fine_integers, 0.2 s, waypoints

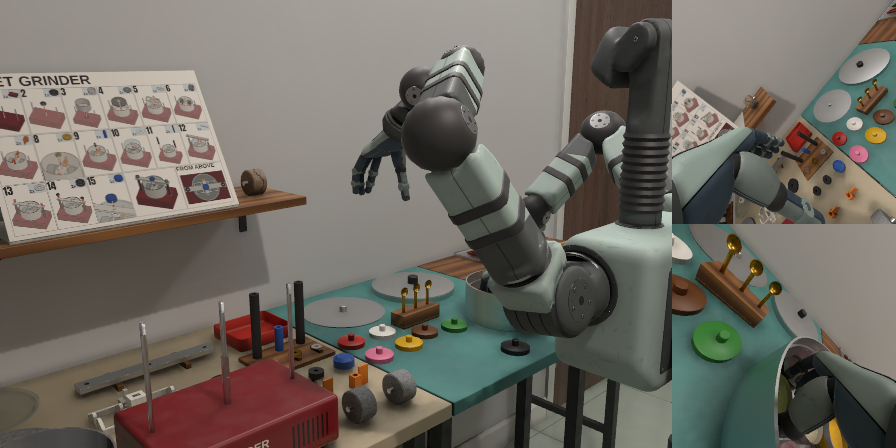R 460 -190 40, 0 0 -100, 96 -28 0, 32, tips 13 8 104, 13 69 105, 5 38 53, -9 36 47. L 401 211 369, 0 0 -100, -100 0 0, 81, tips 13 10 103, 18 -89 104, 3 -89 105, -11 -90 102. Base. Camera -403 984 573, 75 -62 -23, -64 -77 -2
45995,-18963,3985,-25135,-18843,51,3237,1299,830,10434,1310,6867,10548,546,3787,5302,-850,3585,4662,40080,21143,36947,22209,-22208,-23,8060,1260,1030,10331,1775,-8900,10427,335,-8948,10526,-1056,-9013,10209,0,0,0

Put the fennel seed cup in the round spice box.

46007,-19209,3932,-25141,-18832,78,1762,1454,2504,10245,1357,5184,10237,547,3789,5293,-848,3589,4654,40112,21116,36942,22216,-22213,-25,8060,1259,1028,10332,1776,-8899,10427,335,-8949,10526,-1057,-9013,10209,3,-4,-1
